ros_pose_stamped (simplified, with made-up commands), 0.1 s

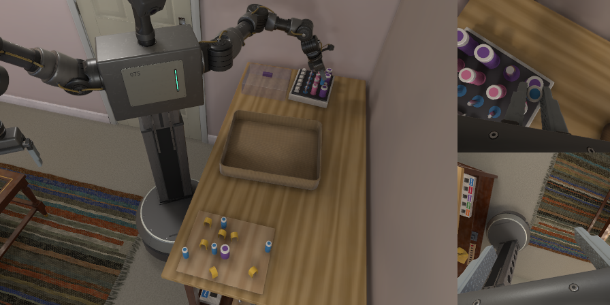R 431 -424 472, 0 0 -100, 0 -100 0, 110. L -68 860 165, 15 48 -87, 96 -29 0, 20. Base. Camera 1154 -27 1194, -63 19 -75, 29 96 1
right_pose: {position: {x: 0.4306, y: -0.4240, z: 0.4723}, orientation: {x: 1.000, y: 0.001, z: 0.000, w: 0.002}}
right_gripper: {position: 0.1100}
left_pose: {position: {x: -0.0683, y: 0.8605, z: 0.1652}, orientation: {x: -0.776, y: -0.576, z: -0.208, w: 0.153}}
left_gripper: {position: 0.0197}
base: {forward: 0.0000, left: 0.0000, turn_left: 0.000}

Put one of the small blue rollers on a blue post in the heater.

right_pose: {position: {x: 0.4309, y: -0.4240, z: 0.4720}, orientation: {x: 1.000, y: 0.001, z: 0.000, w: 0.002}}
left_pose: {position: {x: -0.1269, y: 0.8764, z: 0.1657}, orientation: {x: -0.752, y: -0.605, z: -0.204, w: 0.163}}
left_gripper: {position: 0.0138}
